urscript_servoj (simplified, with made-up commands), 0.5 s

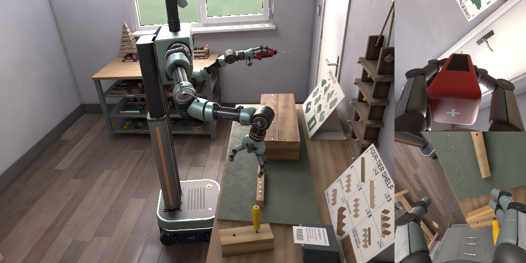R joints 9 73 63 71 -107 4, 335 -674 1027, -25 13 -96, 83 -48 -28, 112, tips 0 -65 146, 12 65 147, -12 64 147. L joints -5 15 128 -1 -32 -26, 592 272 1175, 100 -2 1, 2 65 -76, 35, tips 0 25 144, 12 -27 147, -12 -27 147. Torso joints 797. Base. Camera 221 -1662 1784, -6 86 -51, 100 1 -10
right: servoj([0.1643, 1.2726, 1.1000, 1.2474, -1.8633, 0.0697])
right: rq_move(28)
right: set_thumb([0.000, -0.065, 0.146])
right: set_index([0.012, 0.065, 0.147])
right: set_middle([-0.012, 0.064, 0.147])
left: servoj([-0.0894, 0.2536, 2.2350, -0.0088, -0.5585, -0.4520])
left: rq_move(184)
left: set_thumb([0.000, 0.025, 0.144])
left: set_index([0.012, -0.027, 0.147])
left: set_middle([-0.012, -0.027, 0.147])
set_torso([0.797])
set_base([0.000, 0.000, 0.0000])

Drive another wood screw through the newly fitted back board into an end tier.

right: servoj([0.1397, 1.2885, 1.1137, 1.2747, -1.8506, 0.0810])
right: set_thumb([0.000, -0.066, 0.146])
right: set_middle([-0.012, 0.065, 0.147])
left: servoj([-0.0938, 0.2644, 2.2398, -0.0136, -0.5589, -0.4361])
left: rq_move(214)
left: set_thumb([0.000, -0.009, 0.127])
left: set_index([0.012, 0.002, 0.135])
left: set_middle([-0.012, 0.000, 0.137])
set_base([-0.058, -0.140, -0.3040])
